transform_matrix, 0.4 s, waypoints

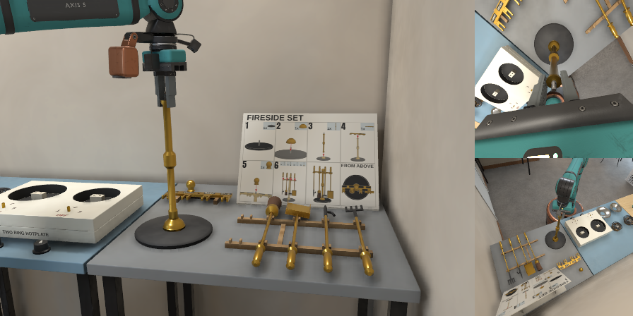R 589 -430 338, 0 0 -100, -43 -90 0, 26. Base. Camera -295 -881 425, 93 29 -23, 29 -96 -2
matrix: 0.902 -0.432 -0.002 0.589 -0.432 -0.902 0.002 -0.430 -0.003 -0.001 -1.000 0.338; gripper: 0.026
base: 0.000 0.000 0.000

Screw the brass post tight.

matrix: 0.968 -0.250 -0.004 0.589 -0.250 -0.968 0.003 -0.430 -0.004 -0.002 -1.000 0.340; gripper: 0.036
